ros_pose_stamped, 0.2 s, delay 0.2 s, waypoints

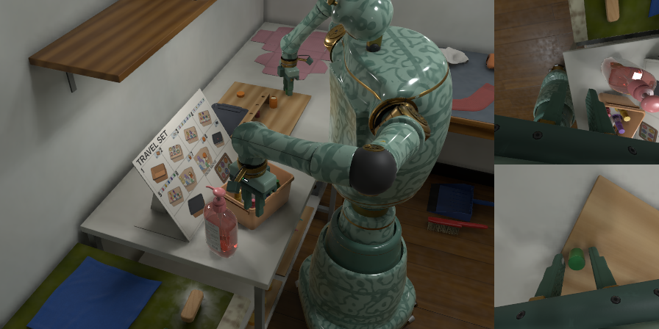R 154 -641 806, 1 0 -100, -17 98 0, 35. L 433 276 1036, -1 0 -100, 62 -78 -1, 28. Base. Camera 556 1162 1898, -10 -77 -63, -99 14 -2
right_pose: {position: {x: 0.1540, y: -0.6408, z: 0.8058}, orientation: {x: -0.088, y: 0.996, z: 0.002, w: 0.003}}
right_gripper: {position: 0.0350}
left_pose: {position: {x: 0.4327, y: 0.2763, z: 1.0362}, orientation: {x: -0.944, y: -0.330, z: 0.006, w: 0.004}}
left_gripper: {position: 0.0283}
base: {forward: 0.0000, left: 0.0000, turn_left: 0.000}

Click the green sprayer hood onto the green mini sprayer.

right_pose: {position: {x: 0.1541, y: -0.6407, z: 0.8059}, orientation: {x: -0.086, y: 0.996, z: 0.001, w: 0.003}}
right_gripper: {position: 0.0000}
left_pose: {position: {x: 0.4320, y: 0.2758, z: 1.0355}, orientation: {x: -0.946, y: -0.323, z: 0.006, w: 0.005}}
base: {forward: 0.0003, left: 0.0004, turn_left: 0.000}
